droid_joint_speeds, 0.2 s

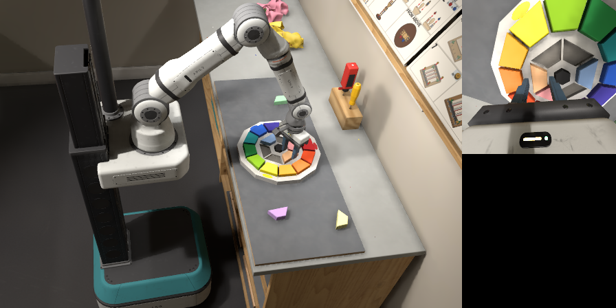R joints 4 42 112 -1 26 149, 552 -38 65, 0 -1 -100, -47 88 -1, 41. Torso joints 524. Base. Camera 26 -1119 1311, 18 65 -74, 98 -20 6

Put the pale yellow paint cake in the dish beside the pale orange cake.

[0.27, 0.00, -0.19, 0.00, 0.17, -0.57, 0.56, 0.000, 0.000, 0.000, 0.00]
